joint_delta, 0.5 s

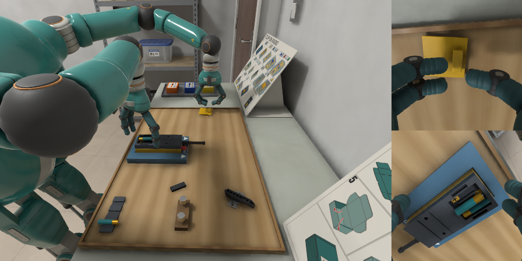R joints 101 40 -71 116 89 -92 -46, 372 -10 89, 0 0 -100, -81 59 0, 102, tips 0 -60 146, 12 59 147, -12 59 147. L joints 105 65 -95 79 -77 73 28, 575 285 48, -1 0 -100, 99 -13 -1, 17, tips 0 17 129, 12 -16 131, -12 -17 130. Torso joints 436. Base. Camera 553 -517 430, -4 84 -54, 100 4 -2

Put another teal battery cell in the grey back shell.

R476548516540497492978501t500500499i500500500m500500500 L501501500500500500500499t500500500i500500500m500500500
